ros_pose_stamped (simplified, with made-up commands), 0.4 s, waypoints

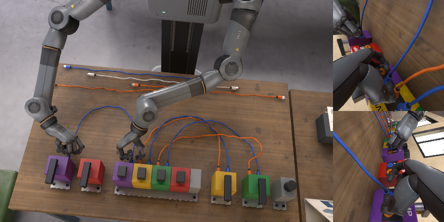R 663 -388 48, 67 9 -73, 13 96 23, 16, tips 17 24 108, 26 69 109, 6 44 75, -13 40 66. L 659 -142 49, 68 27 -68, -13 96 25, 15, tips 17 -24 107, 26 -68 109, 6 -44 74, -13 -40 66. Base. Camera 992 -3 1234, -43 -2 -90, -10 99 2
right_pose: {position: {x: 0.6634, y: -0.3876, z: 0.0483}, orientation: {x: 0.102, y: 0.926, z: 0.085, w: 0.354}}
right_gripper: {position: 0.0160}
right_thumb: {thumb_x: 0.0171, thumb_y: 0.0239, thumb_z: 0.1076}
right_index: {index_x: 0.0260, index_y: 0.0689, index_z: 0.1092}
right_middle: {middle_x: 0.0056, middle_y: 0.0440, middle_z: 0.0746}
right_ring: {ring_x: -0.0131, ring_y: 0.0398, ring_z: 0.0661}
left_pose: {position: {x: 0.6592, y: -0.1421, z: 0.0491}, orientation: {x: -0.014, y: 0.916, z: 0.143, w: 0.375}}
left_gripper: {position: 0.0152}
left_thumb: {thumb_x: 0.0170, thumb_y: -0.0244, thumb_z: 0.1074}
left_index: {index_x: 0.0259, index_y: -0.0682, index_z: 0.1092}
left_middle: {middle_x: 0.0056, middle_y: -0.0440, middle_z: 0.0745}
left_ring: {ring_x: -0.0131, ring_y: -0.0405, ring_z: 0.0663}
base: {forward: 0.0000, left: 0.0000, turn_left: 0.000}

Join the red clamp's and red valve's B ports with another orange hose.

right_pose: {position: {x: 0.5898, y: -0.3494, z: 0.0782}, orientation: {x: 0.247, y: 0.898, z: 0.029, w: 0.364}}
right_gripper: {position: 0.0161}
right_thumb: {thumb_x: 0.0172, thumb_y: 0.0240, thumb_z: 0.1076}
right_index: {index_x: 0.0260, index_y: 0.0695, index_z: 0.1094}
right_middle: {middle_x: 0.0056, middle_y: 0.0439, middle_z: 0.0742}
right_ring: {ring_x: -0.0133, ring_y: 0.0399, ring_z: 0.0655}
left_pose: {position: {x: 0.5801, y: -0.0270, z: 0.0763}, orientation: {x: -0.170, y: 0.890, z: 0.199, w: 0.374}}
left_gripper: {position: 0.0156}
left_thumb: {thumb_x: 0.0171, thumb_y: -0.0247, thumb_z: 0.1073}
left_index: {index_x: 0.0260, index_y: -0.0683, index_z: 0.1092}
left_middle: {middle_x: 0.0056, middle_y: -0.0441, middle_z: 0.0746}
left_ring: {ring_x: -0.0133, ring_y: -0.0403, ring_z: 0.0658}
